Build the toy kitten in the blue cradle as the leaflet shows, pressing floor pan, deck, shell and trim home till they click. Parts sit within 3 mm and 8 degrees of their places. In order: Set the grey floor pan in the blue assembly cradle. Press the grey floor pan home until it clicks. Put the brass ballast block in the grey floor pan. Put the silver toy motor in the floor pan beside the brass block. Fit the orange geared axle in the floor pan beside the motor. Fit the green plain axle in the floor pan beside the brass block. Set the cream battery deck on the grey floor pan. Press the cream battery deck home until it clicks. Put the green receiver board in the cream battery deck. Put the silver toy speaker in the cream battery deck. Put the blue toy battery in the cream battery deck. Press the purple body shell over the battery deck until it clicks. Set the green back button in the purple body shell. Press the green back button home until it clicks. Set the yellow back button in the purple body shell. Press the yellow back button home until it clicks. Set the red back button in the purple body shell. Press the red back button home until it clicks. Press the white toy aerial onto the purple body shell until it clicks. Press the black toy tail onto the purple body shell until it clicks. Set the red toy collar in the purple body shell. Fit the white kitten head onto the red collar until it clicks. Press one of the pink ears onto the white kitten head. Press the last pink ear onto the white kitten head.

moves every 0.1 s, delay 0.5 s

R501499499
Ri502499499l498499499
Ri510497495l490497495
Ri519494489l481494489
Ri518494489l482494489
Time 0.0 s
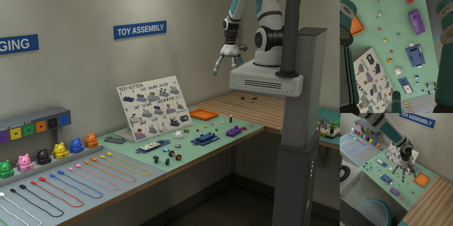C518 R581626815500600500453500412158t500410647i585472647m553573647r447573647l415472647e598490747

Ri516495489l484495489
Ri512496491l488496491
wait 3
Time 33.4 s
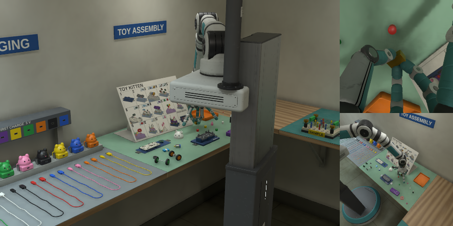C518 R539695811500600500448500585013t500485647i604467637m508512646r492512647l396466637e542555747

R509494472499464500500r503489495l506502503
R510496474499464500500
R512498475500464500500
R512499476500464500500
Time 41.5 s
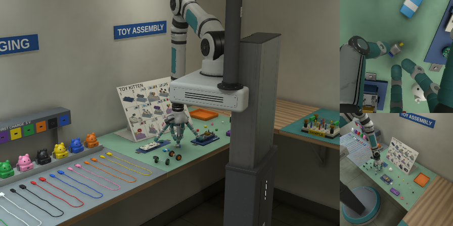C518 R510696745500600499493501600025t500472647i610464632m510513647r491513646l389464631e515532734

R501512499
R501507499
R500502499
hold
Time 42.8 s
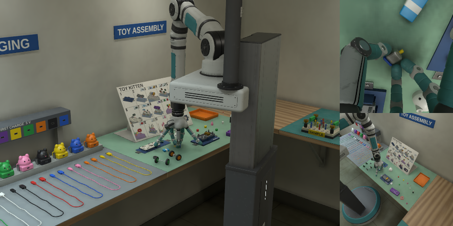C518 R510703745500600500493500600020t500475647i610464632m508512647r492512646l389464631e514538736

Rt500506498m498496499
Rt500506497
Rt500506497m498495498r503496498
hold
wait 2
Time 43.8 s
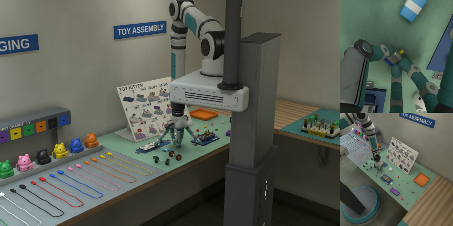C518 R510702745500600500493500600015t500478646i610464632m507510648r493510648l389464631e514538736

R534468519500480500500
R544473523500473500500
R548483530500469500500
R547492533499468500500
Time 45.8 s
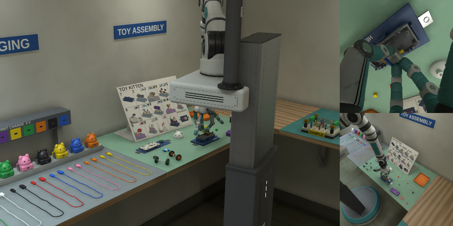C518 R544690767498600503425497567015t500478647i610464632m507510648r493510648l388464630e546529739

R500504499
hold
Rt500499500m498497498r502497498
Rt500501500
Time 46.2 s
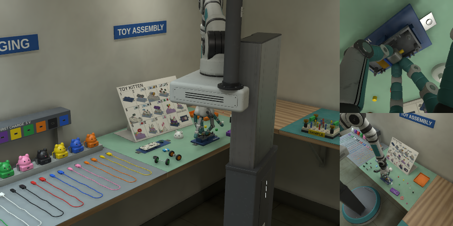C518 R544694767498600503425497567015t500478646i610464632m507510648r493510648l388464630e546532740

Rt500495500m501503500r498502500l499500500
Rt500496499
Rt500495499
Rt500495500r498502500
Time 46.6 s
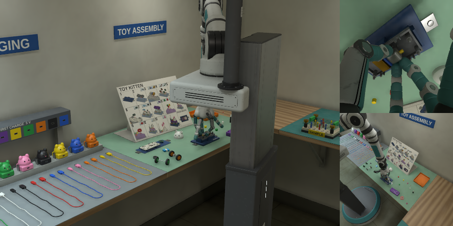C518 R544696767498600503425496567015t500478647i610464632m507509648r493510648l388464630e546534741

Rr498502500
Rt500500501r498502500
Rt500503500r499501499
Rt500503500m501502500r501500499
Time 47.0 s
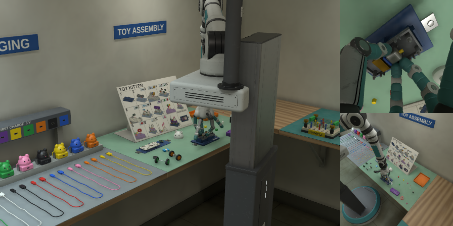C518 R544696767498600503425497567019t500474646i610464632m508510647r493510647l388464630e546534741

hold
Rt500502500r501499500
Rt500503500
Rt500504500m501502500
hold
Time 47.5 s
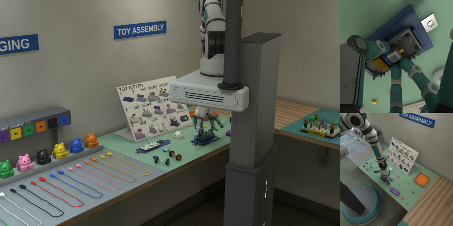C518 R544696767498600503425497567023t500471647i610464632m508511647r491512647l388464630e546534741

Rt500498500m501501500r499502500
Rt500496499m501500500
hold
Rt500495500
Rt500498500
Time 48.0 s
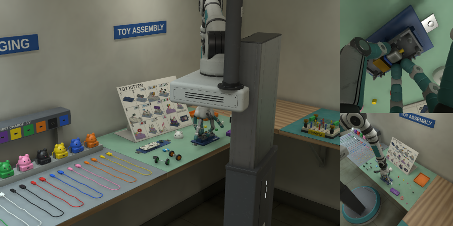C518 R544696767498600503425497567022t500473647i610464632m509513647r492511647l388464630e546534741

Rm502501500
Rt500501500
hold
Rm503501500
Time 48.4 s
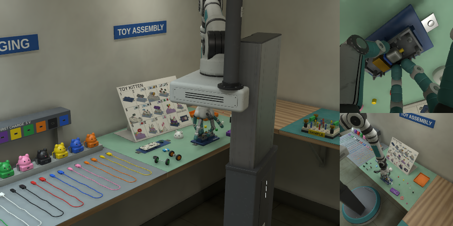C518 R544696767498600503425497567025t500470647i610464632m509513647r491513647l388464630e546534741

Rm503501501
hold
Rm501499501
Rm500498500
R500498499m499498500
R500494499
R500489499
R500486499m500501500
R501486499
R501491499
Rt500501500
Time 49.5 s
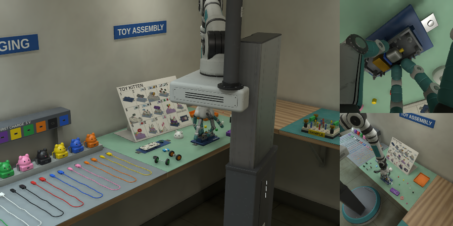C518 R544695767498600503425497567026t500469647i610464632m509512646r491513647l388464630e546533741

Rl500500501
hold
Rt500495499m502502500r498502500
R500499499t500490502
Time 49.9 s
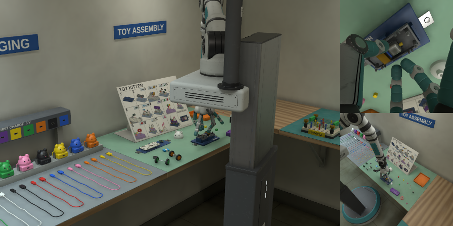C518 R544690767498600503425497567026t500469647i610464632m509512646r491513647l388464630e546529739

Rt500490502m502502500r498502500
Rt500489502m501503500r498502500
Rt500491501m502503500r498502500
Rt500492500m502503500r498503500
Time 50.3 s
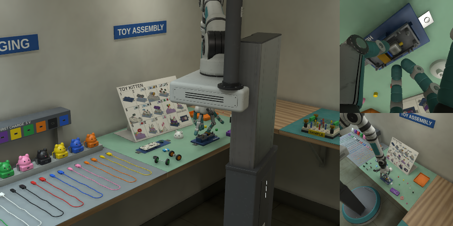C518 R544690767498600503425497567026t500470647i610464632m509512646r491513647l388464630e546529739

Rt500492500
Rt500492499
Rt500492499
Rt500492499
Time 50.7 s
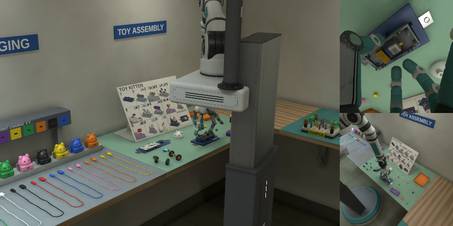C518 R544690767498600503425497567038t500457649i610464632m511515646r489516646l390465632e546529739

Rt500491499
Rt500491499
Rt500492499
R500498499
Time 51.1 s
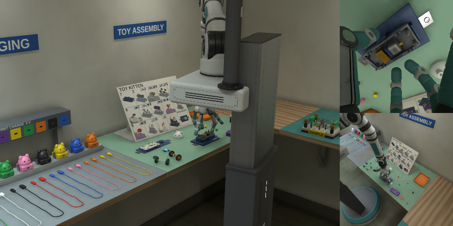C518 R544690767498600503425497567049t500447648i610464632m513518646r487518646l390465632e546529739

R498493496
R494489490500502499500
R484490476499504499500
R473494463498506499500
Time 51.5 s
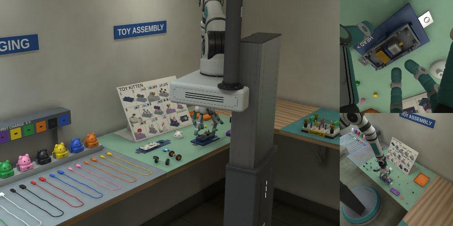C518 R544690767498600503425497567056t500436647i610464632m513518646r487518647l390465632e546529739

R466498454498507499500
R463500451499507499500
R462501450499506499500
R461501450499506500500
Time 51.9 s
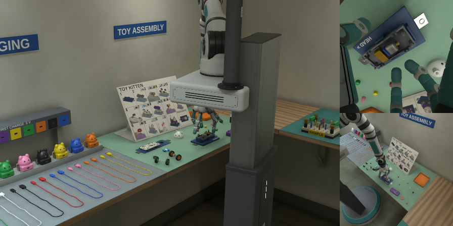C518 R542687764499600503427497568059t500433647i610464632m513518646r487518647l390465632e545526737

R460502451500506500500
R460503453500506501500
R465504454499505501500
R473506459499503500500
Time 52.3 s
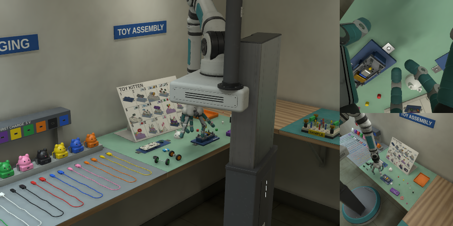C518 R527687745500600500434500575059t500433647i610464632m513518646r487518647l390465632e532523734

R485510475
R495513489500500501500
R500509498
hold
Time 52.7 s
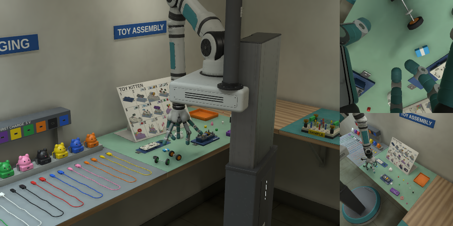C518 R509688724500600500441500581059t500433647i610464632m513518646r487518647l390465632e511523726

R501500501
hold
hold
hold
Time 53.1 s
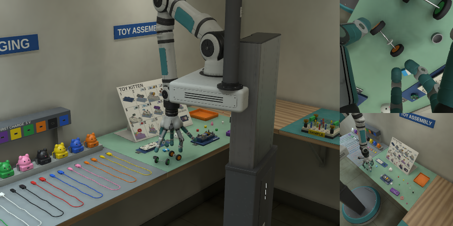C518 R503693714501600500442500582059t500433647i610464632m513518646r487518647l390465632e498528721

R501499501
hold
R501500501
hold
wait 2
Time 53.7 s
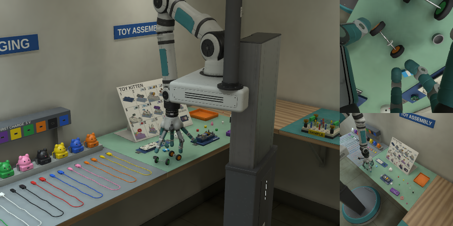C518 R503693715500600500442500582059t500433647i610464632m513518646r487518647l390465632e498529721

R501507499
R501515499
R501519499
R501518499500499500500
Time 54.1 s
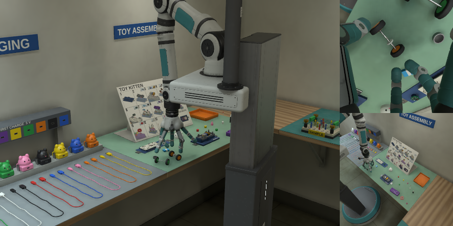C518 R503693715500600500442500582059t500433647i610464632m513518646r487518647l390465632e498529721

R501511499
hold
hold
hold
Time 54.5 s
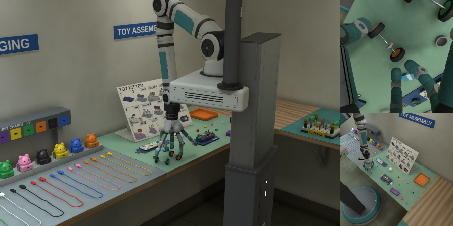C518 R503698715500600500442500582059t500433647i610464632m513518646r487518647l390465632e497533723

hold
Rt500506500m498498500r501498500
hold
hold
Rm499498500r502498500
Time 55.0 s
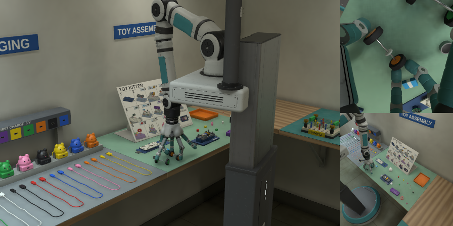C518 R503702715500600500442500581059t500433647i610464632m513518646r487518647l390465632e496538724

Rm499498500
Rt500502500r502498500
Rt500503500m499498500
Rm499497500r501498500
Rt500504500
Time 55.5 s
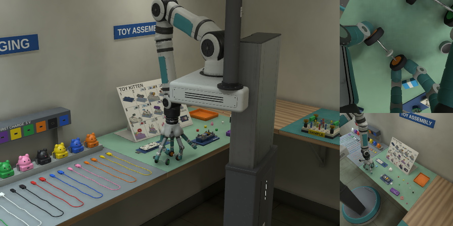C518 R503702715500600500442500581052t500438647i610464632m511516647r488516647l390465632e496538724

Rr501498500
Rm499497500r501497500
hold
R501499500
R501494500
R502487502
R506480510
R513476520500499500500
R522477531500497500500
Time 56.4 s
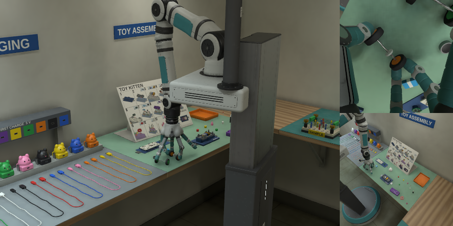C518 R503701715500600500442500581050t500438647i610464632m511515648r489515648l390465632e496538724

R529481539500496500500
R533485542500495500500
R535487542500494500500
R534489542500493500500
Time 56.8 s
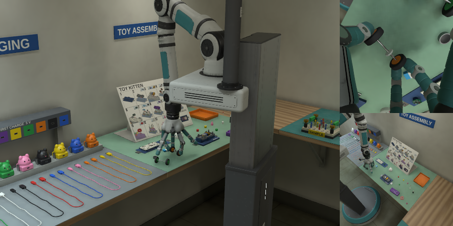C518 R505695718500600500441500581050t500438647i610464632m511515649r489515648l390465632e499532724

R532491543500492500500
R528495546500493500500
R524498548500494500500
R520501543500495500500
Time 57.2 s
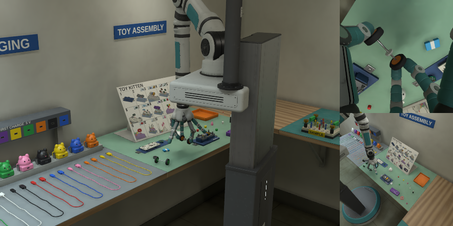C518 R518688734500600500436500577050t500438647i610464632m511515649r489515648l390465632e517524730

R515503534501497500500
R508507519501498500500
R503510506
R500507500
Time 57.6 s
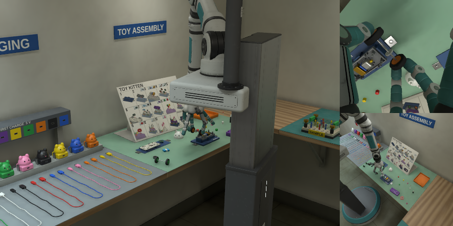C518 R531685754500600499428500570050t500438647i610464632m511515648r489515648l390465632e533522734

R500502499
hold
hold
hold
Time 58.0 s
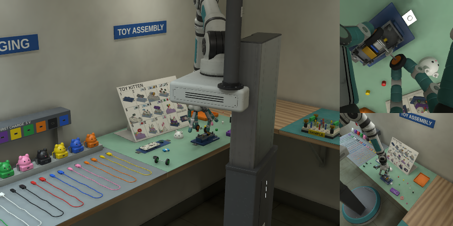C518 R537687766499600499425500567050t500438647i610464632m511515648r489515648l390465632e540526737

hold
R500499498
hold
R500499498
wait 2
R500500498500499500500
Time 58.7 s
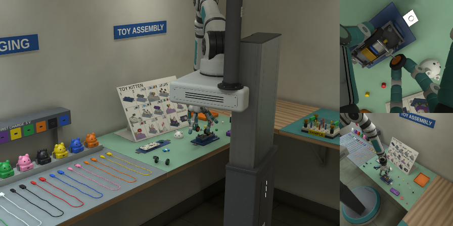C518 R537689766500600500425500567050t500438647i610464632m511515648r489515648l390465632e540528738

R501502498
R501506498500499500500
R501510499
R500512499
R500511498
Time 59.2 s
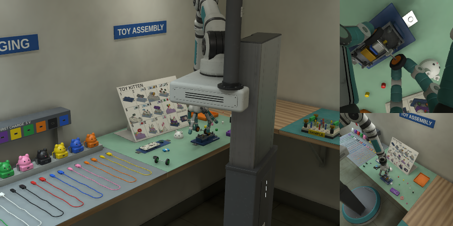C518 R537689766500600500425500566050t500438647i610464632m511515649r489515648l390465632e540528738

R500509499501500500500
R500508499
R500505499
hold
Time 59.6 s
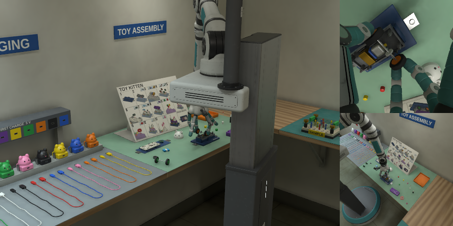C518 R537692765500600500424500565050t500438647i610464632m511515648r489515648l390465632e540530739

hold
hold
Rt500492499m501502500r499502500l499500500
hold
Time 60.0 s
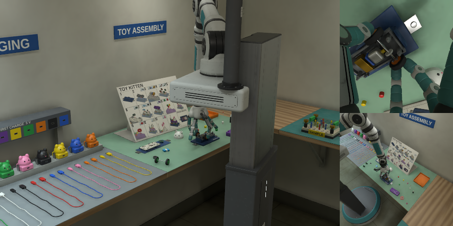C518 R537697765500600500424500565050t500438647i610464632m511515648r489515648l390465632e539535741

Rt500491499
Rt500497500m502502500r499502500
Rt500500501r499502500
Rt500503501m502502500r498502500
hold
Rm501502500r499502500l500500501
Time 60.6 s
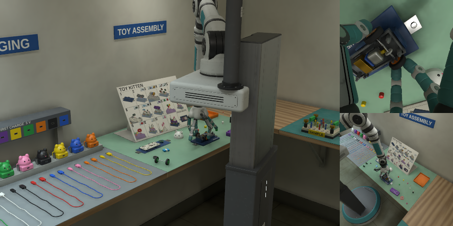C518 R537697765500600500424500565055t500433646i610464632m511516648r488516648l390465632e539535741

Rr499501500
Rr500500499
Rm500500499
hold
R501498499r501499499
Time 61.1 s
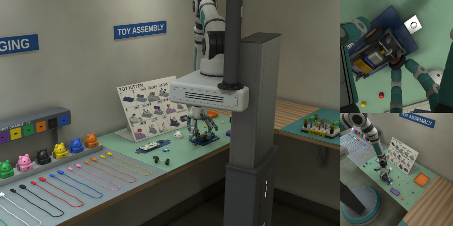C518 R537697765500600500424500565060t500432647i610464632m513518648r487518648l390465631e539535741

R501494499m499499499
R500489499
R500486499
R500486499
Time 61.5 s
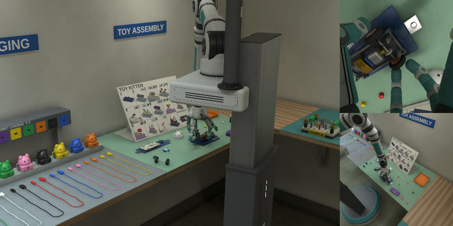C518 R537697765500600500424500565061t500432647i610464632m514519648r486519647l391465633e539535741

R501491499
hold
hold
hold
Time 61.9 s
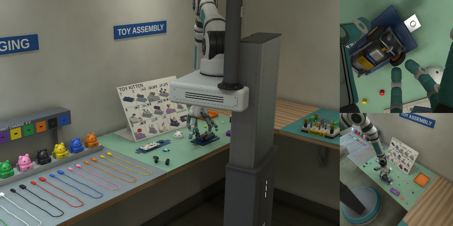C518 R537694765500600500424500565059t500432647i610464632m513518647r487518647l392465633e540533740

R498494496
R494489491
R485490480
R477495468
R470497459500498500500
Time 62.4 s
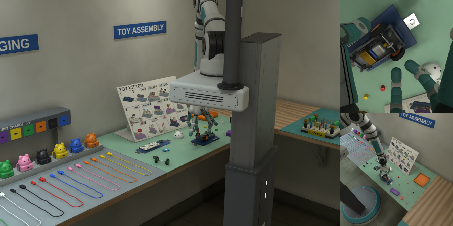C518 R537691765500600500424500565059t500432647i610464632m513518647r487518647l392465633e540530739

R467498454500496500500
R466499452500495500500
R466500452500494500500
R466501452499494500500
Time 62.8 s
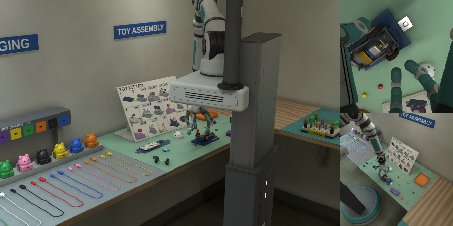C518 R534688761500600500424500566059t500432647i610464632m513518647r487518647l392465633e537526737

R466501453499494500500
R467501453500494500500
R467502452500494501500
R466501452500494501500
